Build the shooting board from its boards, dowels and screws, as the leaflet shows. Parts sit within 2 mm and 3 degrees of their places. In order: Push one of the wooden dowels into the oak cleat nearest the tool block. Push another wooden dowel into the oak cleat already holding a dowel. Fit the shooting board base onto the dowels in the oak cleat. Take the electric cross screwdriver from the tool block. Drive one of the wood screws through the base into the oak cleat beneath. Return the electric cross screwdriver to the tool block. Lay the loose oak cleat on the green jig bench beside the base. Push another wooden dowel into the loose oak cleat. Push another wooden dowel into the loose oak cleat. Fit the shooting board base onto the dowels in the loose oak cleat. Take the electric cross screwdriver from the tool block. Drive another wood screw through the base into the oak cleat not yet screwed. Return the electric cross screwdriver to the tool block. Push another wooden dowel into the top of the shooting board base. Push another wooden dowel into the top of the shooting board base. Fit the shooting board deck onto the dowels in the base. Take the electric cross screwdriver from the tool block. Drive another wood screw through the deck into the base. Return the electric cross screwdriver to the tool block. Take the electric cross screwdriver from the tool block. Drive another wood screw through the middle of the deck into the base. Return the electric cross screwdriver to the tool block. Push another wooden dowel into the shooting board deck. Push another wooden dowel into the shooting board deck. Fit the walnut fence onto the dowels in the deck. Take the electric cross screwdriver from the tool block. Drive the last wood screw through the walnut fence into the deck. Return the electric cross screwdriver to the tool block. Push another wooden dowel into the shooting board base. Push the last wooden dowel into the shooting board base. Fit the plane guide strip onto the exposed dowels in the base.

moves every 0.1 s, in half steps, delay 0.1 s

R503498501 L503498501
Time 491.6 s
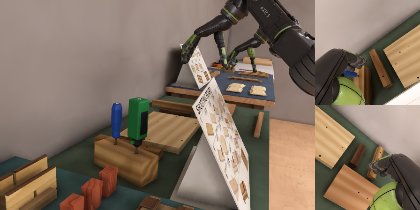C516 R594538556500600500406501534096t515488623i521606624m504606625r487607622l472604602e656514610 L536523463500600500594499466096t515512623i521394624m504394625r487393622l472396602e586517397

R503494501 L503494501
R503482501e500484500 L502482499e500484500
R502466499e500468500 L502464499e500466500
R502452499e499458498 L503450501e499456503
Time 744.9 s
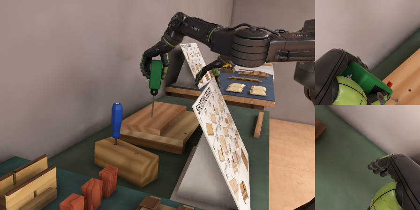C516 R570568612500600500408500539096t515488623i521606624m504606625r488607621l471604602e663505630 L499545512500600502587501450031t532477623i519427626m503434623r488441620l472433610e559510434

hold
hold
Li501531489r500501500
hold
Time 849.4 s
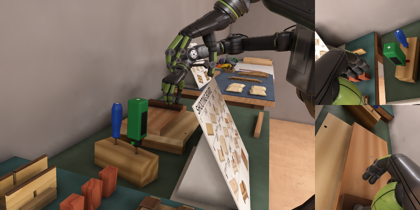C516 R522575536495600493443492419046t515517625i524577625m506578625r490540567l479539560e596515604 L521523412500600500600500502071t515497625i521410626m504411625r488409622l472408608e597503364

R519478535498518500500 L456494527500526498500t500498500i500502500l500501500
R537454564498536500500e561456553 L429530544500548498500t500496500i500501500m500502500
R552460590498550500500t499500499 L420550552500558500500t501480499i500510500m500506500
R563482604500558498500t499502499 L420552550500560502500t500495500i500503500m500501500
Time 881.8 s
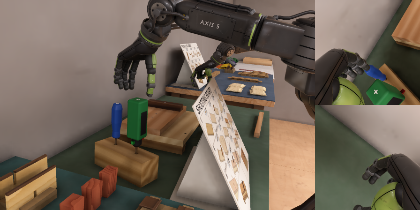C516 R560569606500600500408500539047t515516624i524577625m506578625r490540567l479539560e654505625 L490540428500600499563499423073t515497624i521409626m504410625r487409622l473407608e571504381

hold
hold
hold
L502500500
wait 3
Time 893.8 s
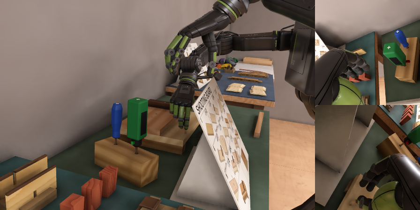C516 R530581481500600499473499404013t515533624i524561625m506561625r490540566l478539559e572513568 L520524412500600499600500502073t515497624i521409626m504410625r487409622l473407608e598500364

R505532503
R505538503t500498501
R505540505
R505540505t500497501
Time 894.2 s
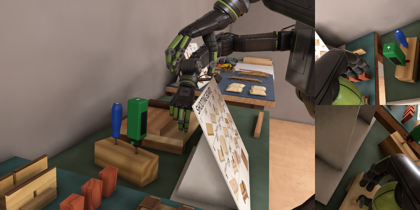C516 R530584481500600499473499404013t515533624i524561625m506561625r490540566l478539559e572515567 L521523412500600500600501502073t515497624i521409626m504410625r487409622l473407608e598500364

R505540505t500497502
hold
Rt499496502
hold
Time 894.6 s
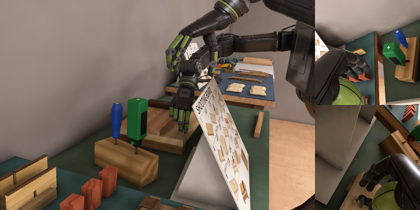C516 R530584481500600500473500404013t515533624i524561625m506561625r490540566l478539559e572515567 L521523412499600500600501502073t515497624i521409626m504410625r487409622l473407608e598500364

R505534507e502512502
R505518505
R500498508498502500500
R479478528496522503500t500495502
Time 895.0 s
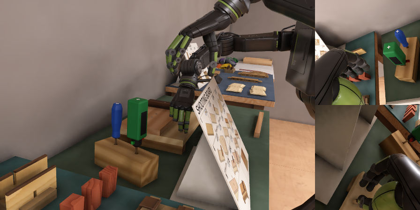C516 R530584481500600501473501404013t515533624i524561625m506561625r490540566l478539559e572514567 L521524412500600500600500502073t515497624i521409626m504410625r487409622l473407608e598501364

R463464552495542507500
R486470556493550507500t500501500
R518488550495550505500t501503499e520482553
R541500543494550503500e527532556
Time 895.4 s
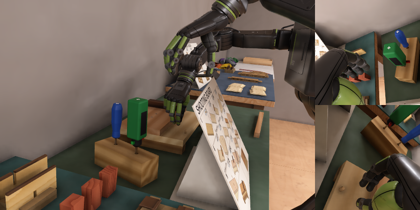C516 R525579489497600499450498414017t514529626i524561625m506561625r490540566l478539559e574506574 L520524412500600500600500502073t515497624i521409626m504410625r487409622l473407608e598501364

R559504542494554503500e536558562
R575502541495556505500e536554552
R592500535497556505500
R606500531497554505500
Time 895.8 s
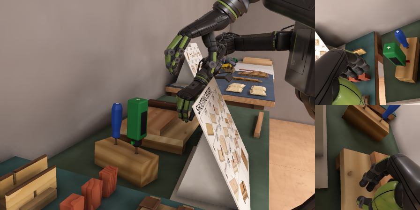C516 R539580499493600497418493443014t515532625i524561625m506561625r490540566l478539559e583518589 L520524412500600500600500502073t515497624i521409626m504410625r487409622l473407608e598500364

R612502521497544505500
R614502513498536502500e509548492
R607502508500530502500e500544478
R593504507500524502500e499544472
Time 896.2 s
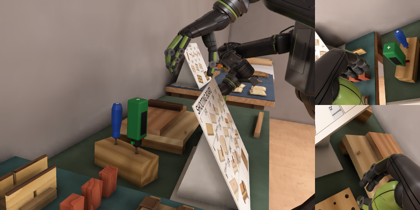C516 R560580503490599496405489469014t515532625i524561625m506561625r490540566l478539559e586526590 L520524412500600500600500502073t515497624i521409626m504410625r487409622l473407608e598501364

R562516504500516500500
R531528502
R513522502
R505508503502500500500
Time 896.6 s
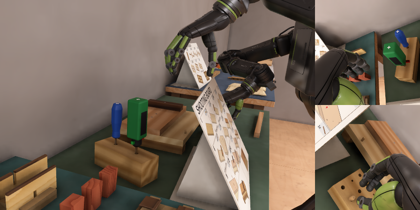C516 R573583504488599497402488482014t515532625i524561625m506561625r490540566l478539559e587534586 L520524412500600500600500502073t515497624i521409626m504410625r487409622l473407608e598500364

hold
hold
R502514498
R501528496502500498500t500507499i500495500m500496500
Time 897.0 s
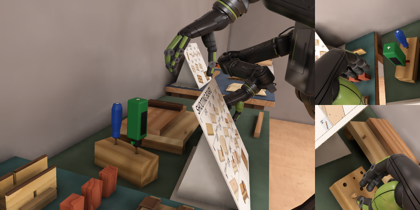C516 R573584504489599498402488482014t515532625i524561625m506561625r490540566l478539559e588536586 L520524412500600500600500502073t515497624i521409626m504410625r487409622l473407608e598500364

R502532500
R502528502t500506500i500494500m500496501
R502516502t500504500i500494500m500495500
Rt500504500i500494500m500495500e498498498
